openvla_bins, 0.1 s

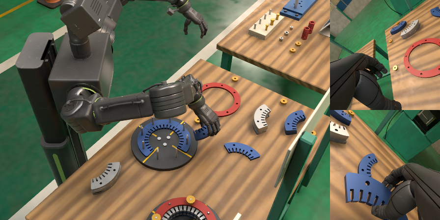R 167 68 1404, 1 69 73, 81 42 -41, 39, tips 13 13 104, 17 65 105, 3 65 105, -10 63 103, -23 60 92. L 127 -333 1608, 1 69 72, -95 -22 23, 58, tips 12 -4 105, 18 -75 105, 3 -75 105, -11 -75 102, -23 -76 91. Base. Camera 1172, -1 -69 -72

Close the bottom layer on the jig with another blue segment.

128 128 128 128 128 128 77 128 128 128 128 128 128 128 128 128 128 128 128 128 128 128 128 128 128 128 128 128 185 128 128 128 128 128 128 128 128 128 128 128 128 128 128 128 128 129 127
